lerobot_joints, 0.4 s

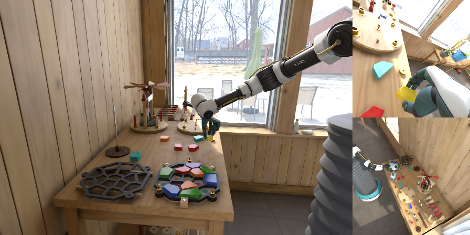R joints -18 64 75 46 -95 145, 152 -695 72, 0 -1 -100, -91 -41 0, 29, tips 15 23 124, 24 65 125, 6 69 125, -10 41 61, -21 40 55. Torso joints 461. Base. Camera 725 221 489, -38 -88 -29, -92 39 0
{"j1.pos": -18.4, "j2.pos": 63.5, "j3.pos": 74.9, "j4.pos": 46.0, "j5.pos": -95.3, "j6.pos": 145.2, "grip.pos": 30, "thumb_x.pos": 14.9, "thumb_y.pos": 23.4, "thumb_z.pos": 124.4, "index_x.pos": 23.9, "index_y.pos": 65.3, "index_z.pos": 125.3, "middle_x.pos": 6.4, "middle_y.pos": 69.0, "middle_z.pos": 125.0, "ring_x.pos": -9.6, "ring_y.pos": 40.6, "ring_z.pos": 60.7, "little_x.pos": -21.2, "little_y.pos": 39.7, "little_z.pos": 55.1, "t1.pos": 461.4, "forward.pos": 0.0, "left.pos": 0.0, "turn_left.pos": 0.0}

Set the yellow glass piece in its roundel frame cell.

{"j1.pos": -26.9, "j2.pos": 67.8, "j3.pos": 90.6, "j4.pos": 43.7, "j5.pos": -92.8, "j6.pos": 143.8, "grip.pos": 14, "thumb_x.pos": 15.9, "thumb_y.pos": 36.9, "thumb_z.pos": 121.4, "index_x.pos": 22.9, "index_y.pos": 58.2, "index_z.pos": 123.2, "middle_x.pos": 6.3, "middle_y.pos": 62.5, "middle_z.pos": 123.0, "ring_x.pos": -10.0, "ring_y.pos": 41.7, "ring_z.pos": 57.0, "little_x.pos": -21.2, "little_y.pos": 41.1, "little_z.pos": 52.4, "t1.pos": 461.3, "forward.pos": -0.1, "left.pos": 0.2, "turn_left.pos": 0.0}
